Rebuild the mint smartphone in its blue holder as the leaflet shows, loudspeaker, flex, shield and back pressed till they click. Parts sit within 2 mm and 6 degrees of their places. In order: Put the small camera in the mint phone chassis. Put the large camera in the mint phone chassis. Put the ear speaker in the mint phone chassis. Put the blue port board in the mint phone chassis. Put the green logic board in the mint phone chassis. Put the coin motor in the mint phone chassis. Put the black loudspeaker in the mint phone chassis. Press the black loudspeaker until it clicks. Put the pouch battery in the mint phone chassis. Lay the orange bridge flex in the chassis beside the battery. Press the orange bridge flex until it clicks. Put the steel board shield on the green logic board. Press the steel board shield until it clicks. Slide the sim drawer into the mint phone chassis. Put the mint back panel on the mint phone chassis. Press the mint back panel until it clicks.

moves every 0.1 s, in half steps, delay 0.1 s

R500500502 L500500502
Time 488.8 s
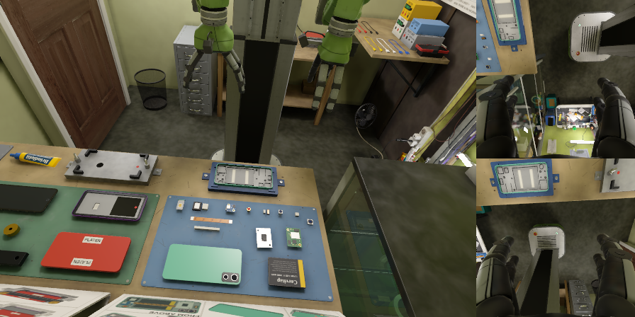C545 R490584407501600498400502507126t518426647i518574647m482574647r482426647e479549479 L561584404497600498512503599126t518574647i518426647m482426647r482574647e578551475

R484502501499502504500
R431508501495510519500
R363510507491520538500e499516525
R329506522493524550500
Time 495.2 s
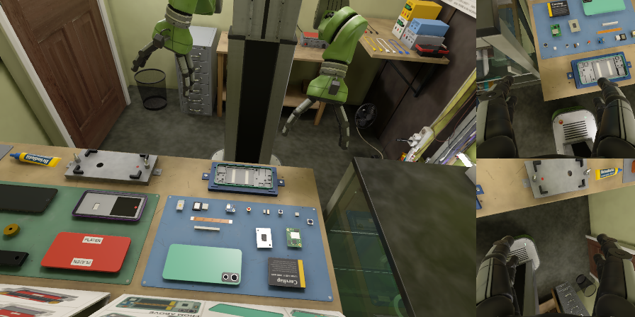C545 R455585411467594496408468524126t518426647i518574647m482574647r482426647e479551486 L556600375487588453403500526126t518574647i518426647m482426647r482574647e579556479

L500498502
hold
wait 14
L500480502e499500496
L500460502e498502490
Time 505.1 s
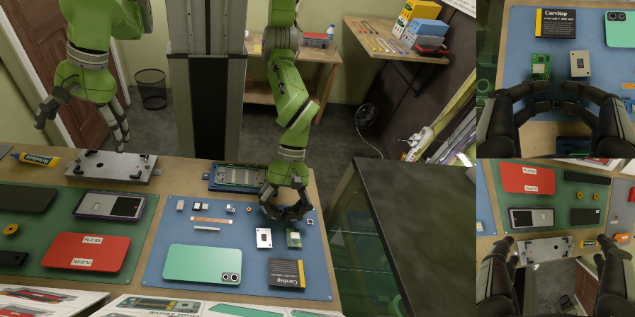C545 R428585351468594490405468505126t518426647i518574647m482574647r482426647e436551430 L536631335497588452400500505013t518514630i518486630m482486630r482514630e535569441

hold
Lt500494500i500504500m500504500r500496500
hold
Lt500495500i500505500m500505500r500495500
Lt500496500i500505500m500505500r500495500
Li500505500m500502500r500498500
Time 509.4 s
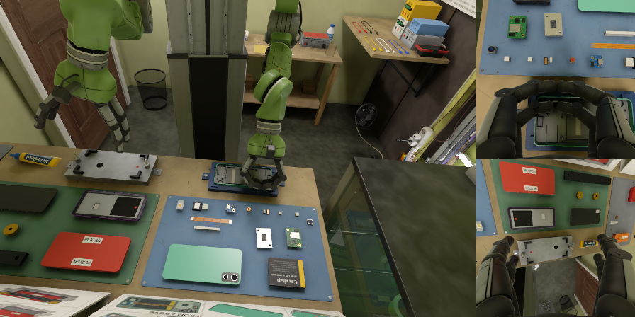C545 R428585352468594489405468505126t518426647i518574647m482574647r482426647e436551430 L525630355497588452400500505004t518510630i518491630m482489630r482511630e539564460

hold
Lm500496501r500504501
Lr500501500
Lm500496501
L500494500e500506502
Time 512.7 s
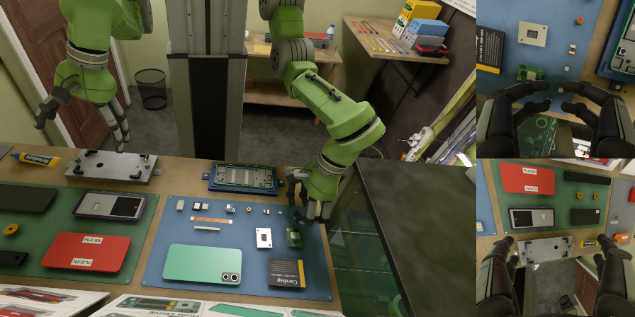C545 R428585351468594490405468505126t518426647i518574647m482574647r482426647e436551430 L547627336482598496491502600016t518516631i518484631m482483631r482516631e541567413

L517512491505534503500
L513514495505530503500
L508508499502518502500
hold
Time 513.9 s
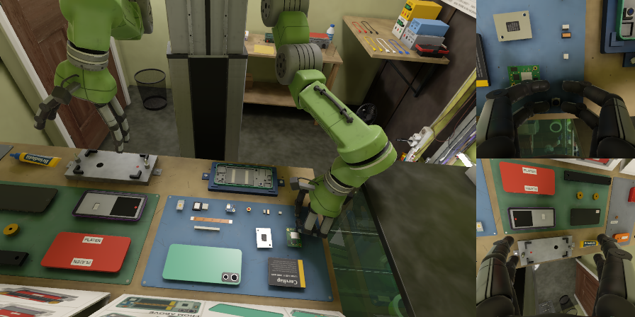C545 R428585351468594490405468505126t518426647i518574647m482574647r482426647e436551430 L550634334480598502511500599016t518516631i518484631m482483631r482516631e543567407

hold
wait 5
L501498504
hold
hold
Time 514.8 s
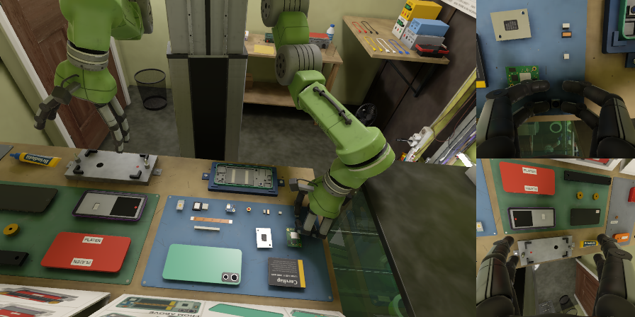C545 R428585351468594490405468505126t518426647i518574647m482574647r482426647e436551430 L550634334480598502511500599016t518516631i518484631m482483631r482516631e543568408

hold
Lt500494500i500505500m500506500r500495500
hold
Lt500495500i500505500m500506500r500495500
Lt500497500i500505500m500506500r500495500
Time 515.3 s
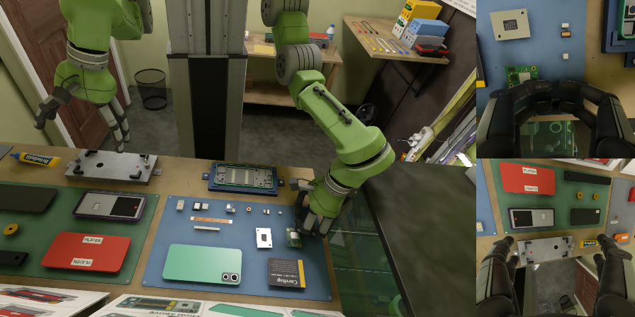C545 R428585351468594490405468505126t518426647i518574647m482574647r482426647e436551430 L550634334480598502511500599006t518511631i518488631m482488631r482513631e543568408

Lt500497500i500505500m500501499r500500499
Lt500497500i500505500m500500499r500500499
Lt500496500i500505500
Lt500501499i500501499m500502499r500499499
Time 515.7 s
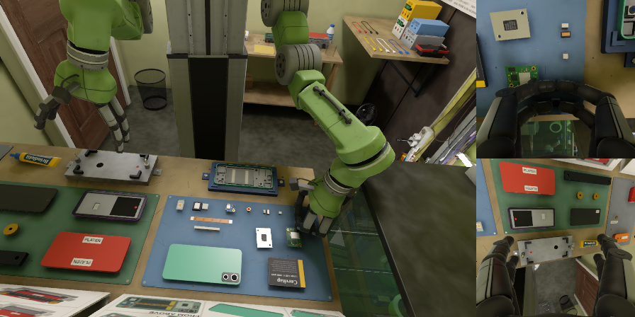C545 R428585351468594490405468505126t518426647i518574647m482574647r482426647e436551430 L550634334480598502511500599000t518507631i518494631m482488631r482513631e543568408

L498494502t500499498i500503497m500505498r500496498
L498486502t500499498m500504498
L495478505t500497498i500504497m500506496r500494497
L488478512t500499499i500502499m500504498r500496498
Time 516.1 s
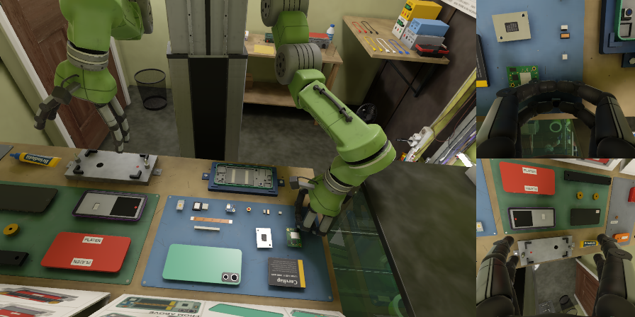C545 R428585351468594490405468505126t518426647i518574647m482574647r482426647e436551430 L550632335480598502511500599000t518507630i518495629m482489631r482513631e543567408

L486484515
hold
Lt500499500
hold
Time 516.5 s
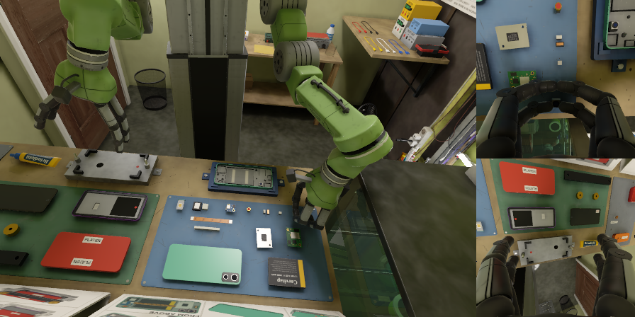C545 R428585352468594490405468505126t518426647i518574647m482574647r482426647e436551430 L548630337480598502511500599000t518508630i518494629m482489631r482513631e542567410

L500500502
hold
L495496505
L485488517
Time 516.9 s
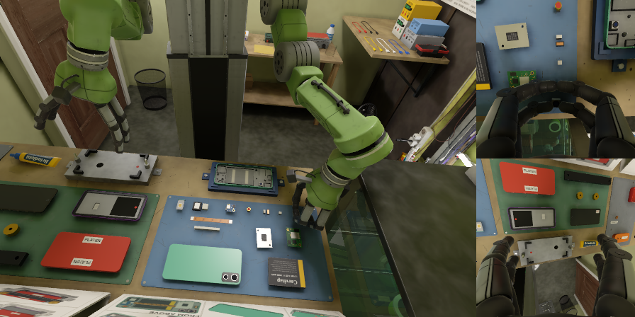C545 R428585351468594490405468505126t518426647i518574647m482574647r482426647e436551430 L548630337480598502511500599000t518508630i518494630m482489631r482513631e542567410

L471482532500496498500
L456482545500494498500
L443486555500496498500
L440494562502496498500
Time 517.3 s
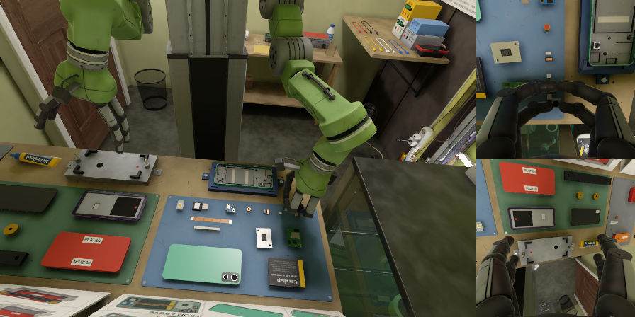C545 R428585351468594490405468505126t518426647i518574647m482574647r482426647e436551430 L539627345482598501509501600000t518508630i518494630m482489631r482513631e538567421

L440500562502494498500
L445504555
L454508545500496500500
L466514535502496500500
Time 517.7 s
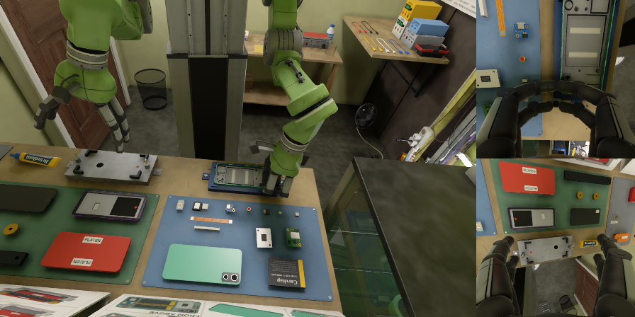C545 R428585352468594490405468505126t518426647i518574647m482574647r482426647e436551430 L528627357484599500505501600000t518508630i518494630m482489631r482513631e535567433

L478514522
L490510512
hold
hold
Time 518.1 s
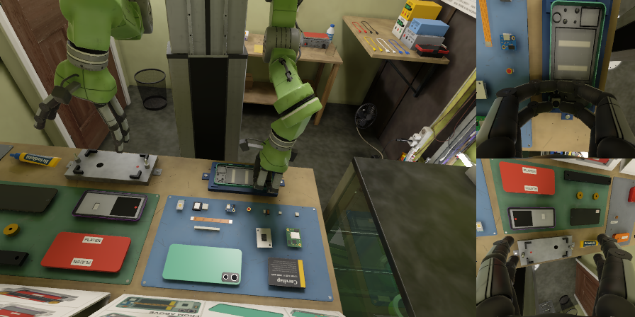C545 R428585351468594490405468505126t518426647i518574647m482574647r482426647e436551430 L525630360484599501504500600000t518508630i518494630m482489631r482513631e535568436

hold
L500502500500498500500
L500506500
L500506500
hold
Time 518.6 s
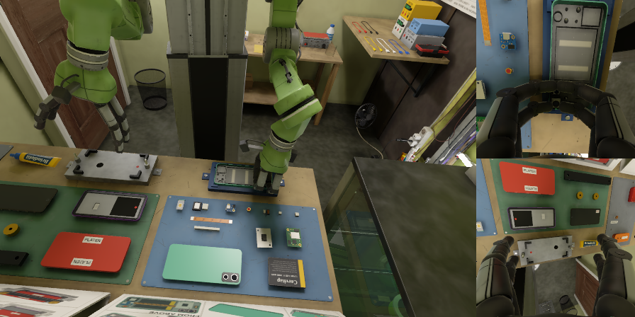C545 R428585351468594490405468505126t518426647i518574647m482574647r482426647e436551430 L525631360484599501503499600000t518508630i518494630m482489631r482513631e535568436

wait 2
Lt500500499i500501499m500503498
Lt500503500i500496500m500500499r500499499
Lt500506501i500492501m500497500r500501500
Lt500506501i500491501m500496500r500502500
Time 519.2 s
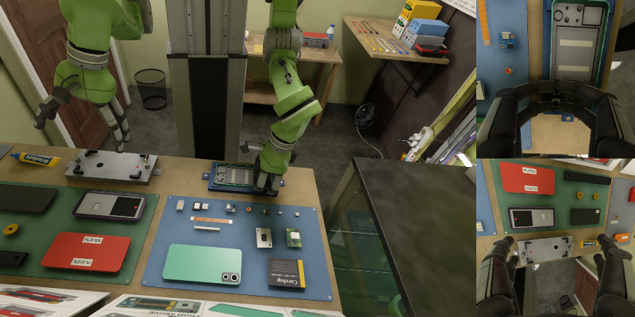C545 R428585351468594490405468505126t518426647i518574647m482574647r482426647e436551430 L525631359484599501503500600004t518511630i518491630m482488630r482513630e535568436

hold
Lt500502500
hold
hold
L500494502
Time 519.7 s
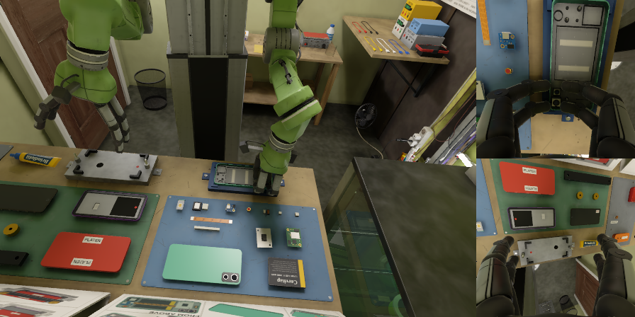C545 R428585351468594490405468505126t518426647i518574647m482574647r482426647e436551430 L525631359484599501503500600014t518515631i518485630m482485631r482515631e535568436

L500482502
L500480502
L500488502
Le498508502
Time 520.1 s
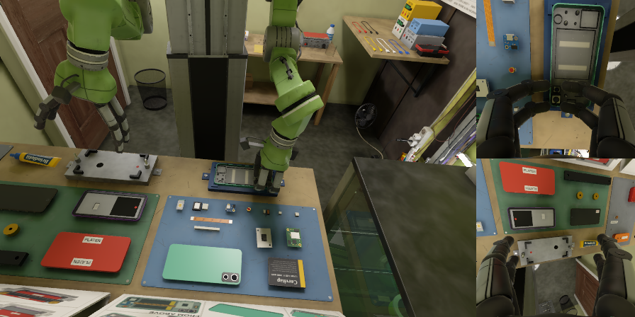C545 R428585351468594490405468505126t518426647i518574647m482574647r482426647e436551430 L525628359484599501503500600014t518515631i518485630m482485631r482515631e535567436

hold
hold
hold
L507490484499500496500t500501500i500499500m500499500r500501500
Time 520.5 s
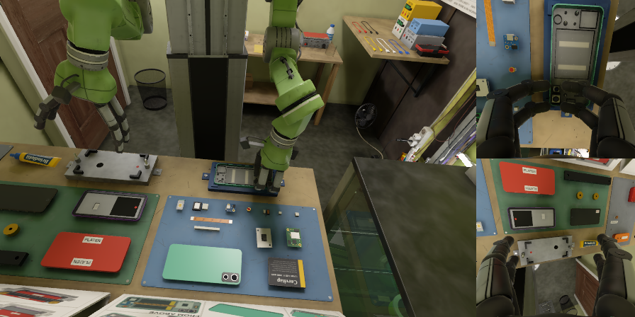C545 R428585351468594490405468505126t518426647i518574647m482574647r482426647e436551430 L525628359484599501503500600014t518515631i518485630m482485631r482515631e535568436

L514484465498500490500
L520486445500500488500
L525496436499502486500
L525506438499502486500
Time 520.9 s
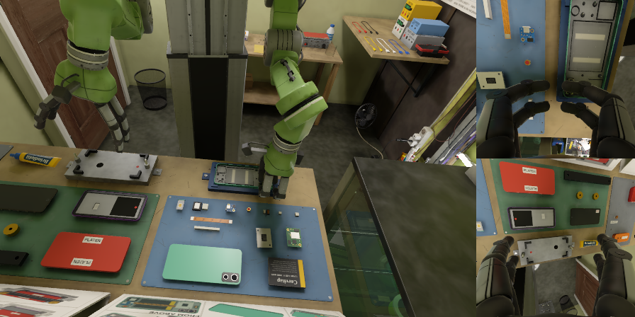C545 R428585352468594489405468505126t518426647i518574647m482574647r482426647e436551430 L529626349492600501504500600016t518516631i518484631m482484631r482516631e535567425

L523514447498500488500
L515520463498500490500
L510522478499500492500
L504516491
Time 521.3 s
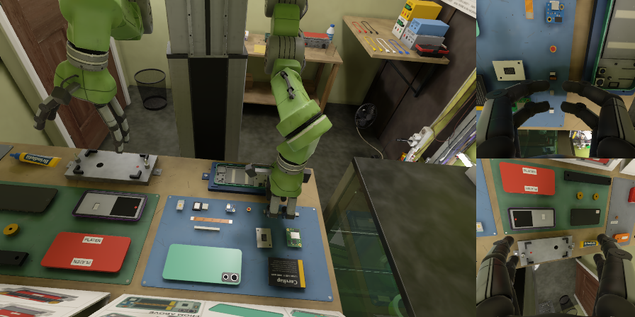C545 R428585351468594490405468505126t518426647i518574647m482574647r482426647e436551430 L533630340499600501504499600016t518516631i518484631m482484631r482516631e535567417

hold
hold
hold
L498512502498502500500
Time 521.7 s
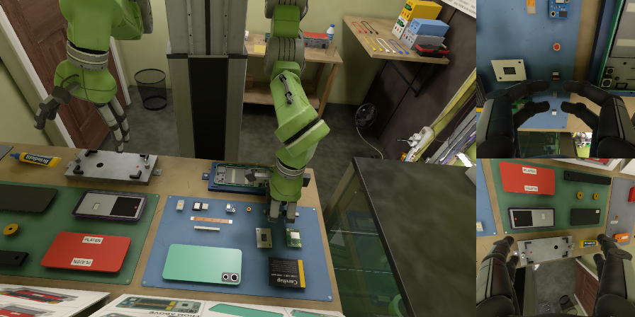C545 R428585351468594490405468505126t518426647i518574647m482574647r482426647e436551430 L533631340500600500504500600016t518516631i518484631m482484631r482516631e535568416

L498524502
L501524504500502500500
L500516502
L500510502
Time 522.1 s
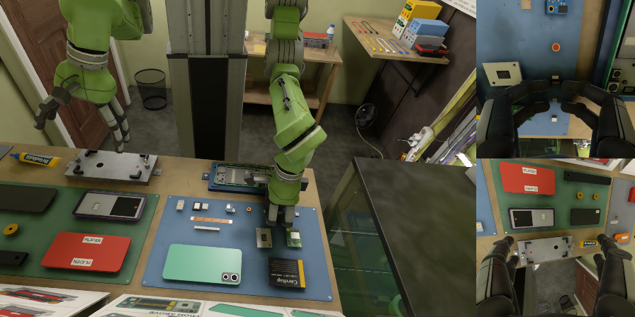C545 R428585351468594490405468505126t518426647i518574647m482574647r482426647e436551430 L533635340499600500505500600016t518516631i518484631m482484631r482516631e535569417

hold
hold
hold
Lt500495500i500505500m500505500r500495500
hold
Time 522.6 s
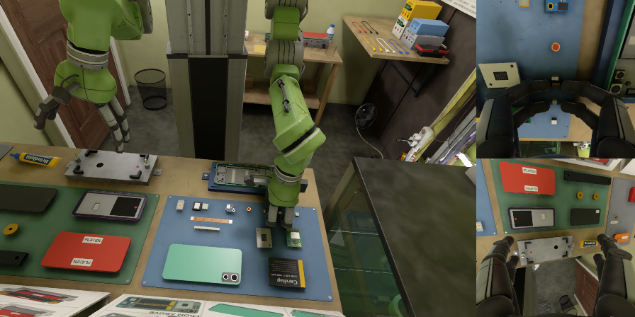C545 R428585351468594490405468505126t518426647i518574647m482574647r482426647e436551430 L533636340500600500505500600016t518516631i518484631m482484631r482516631e535569417

Lt500495500i500505500m500505500r500495500
Lt500501500i500501500m500505500r500495500
Lm500505500r500495500
Lm500503500r500495500
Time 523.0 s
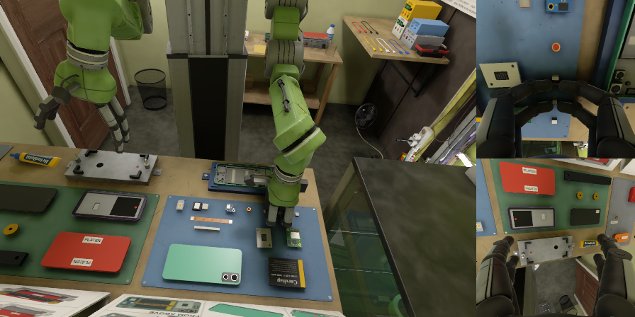C545 R428585351468594490405468505126t518426647i518574647m482574647r482426647e436551430 L533636340499600500505500600009t518513631i518488631m482490631r482509631e535569417

Lt500499500i500502499m500502499r500499499
Lt500497499i500505498m500505497r500496497
L499496504t500497498i500505497
L499486504i500504498r500497498
L500478510i500505497r500497498
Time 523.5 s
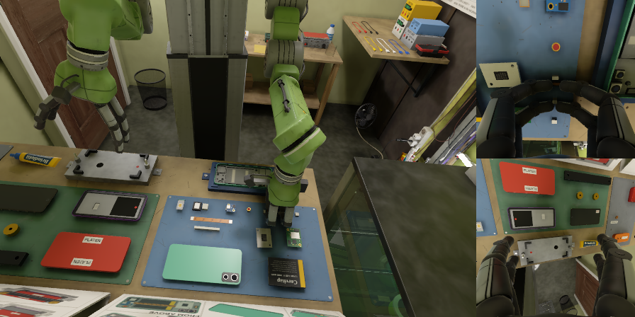C545 R428585351468594490405468505126t518426647i518574647m482574647r482426647e436551430 L533635340499600500505500600009t518513631i518488631m482490632r482507630e535569417

L502478520t500497498m500507495r500497498
L502484520m500503498
L500492512t500498499i500503498m500501499r500499500
hold
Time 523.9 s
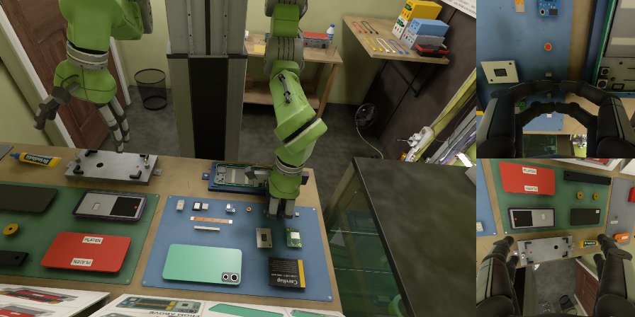C545 R428585352468594490405468505126t518426647i518574647m482574647r482426647e436551430 L533632343500600500505500600009t518513630i518488630m482493629r482506629e535569420

hold
hold
hold
L502488520
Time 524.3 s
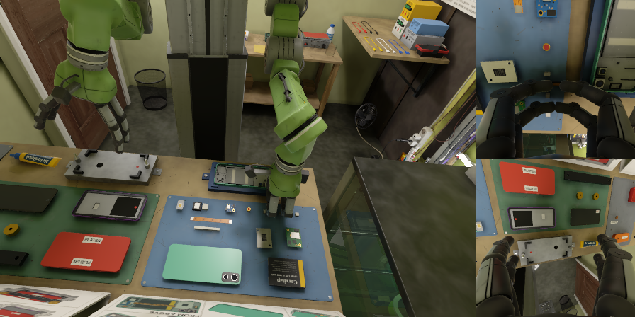C545 R428585351468594490405468505126t518426647i518574647m482574647r482426647e436551430 L533632343499600500505500600009t518513631i518488630m482493630r482506629e535568420

L506480542
Re500498500 L508482564e501506561
L506488576500502500500
L506498576m500502499
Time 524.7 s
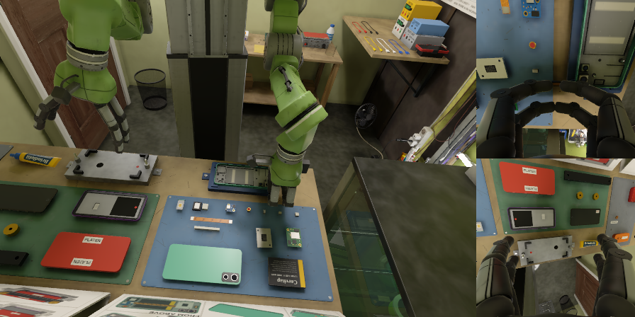C545 R428585351468594490405468505126t518426647i518574647m482574647r482426647e436551430 L535628352500600499505501600009t518513631i518488630m482493630r482506629e535569432

L507504568t500496498i500505498m500503499r500498499
L505510550m500504499r500497499
L504514534i500506497m500504498
L503512518i500506498
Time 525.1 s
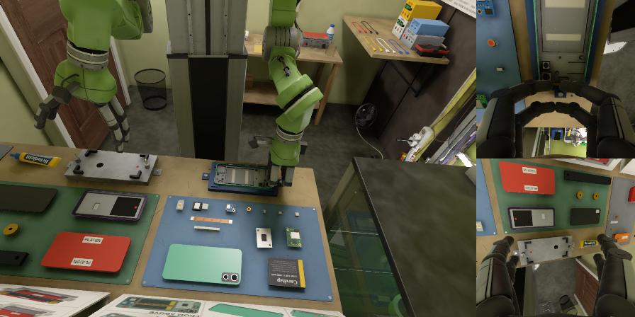C545 R428585352468594490405468505126t518426647i518574647m482574647r482426647e436551430 L536629365500600499506501600008t518512631i518488631m482493630r482506629e535569443

Lt500497499i500504498m500501499r500499499
hold
hold
L498504502m500502499
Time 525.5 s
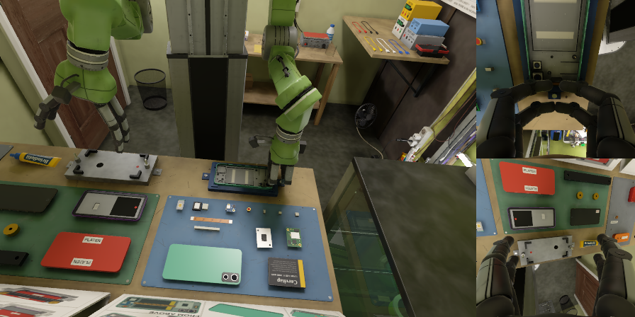C545 R428585351468594490405468505126t518426647i518574647m482574647r482426647e436551430 L536631366500600500506500600008t518512631i518488631m482493630r482506629e535569443

L499508504
L500508502500498500500
hold
hold
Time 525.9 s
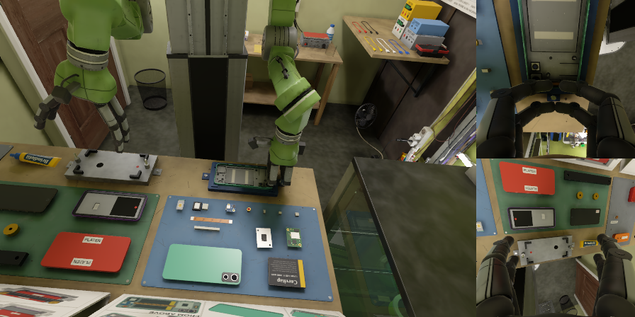C545 R428585352468594490405468505126t518426647i518574647m482574647r482426647e436551430 L536632366500600500505500600008t518512631i518488631m482493630r482506629e535569443

L500498502
Lt500498499i500503499r500499500
Lt500499500i500501500m500501500
Lt500501500i500499500m500499500r500501500
Lt500502500i500498500m500498500
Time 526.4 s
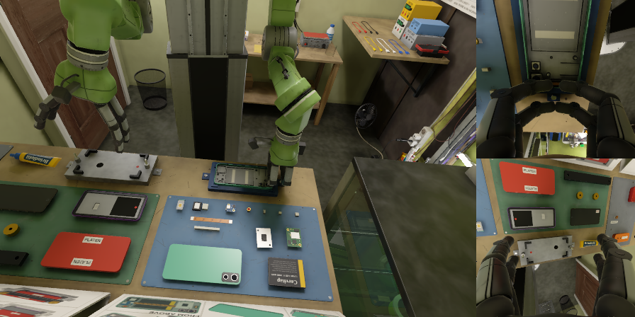C545 R428585352468594490405468505126t518426647i518574647m482574647r482426647e436551430 L536632366500600500505500600008t518512631i518488631m482493630r482507630e535569443

Lt500503500i500497500m500498500r500502500
Lt500503499i500497499m500493500r500507500
Lr500507501
Li500499500
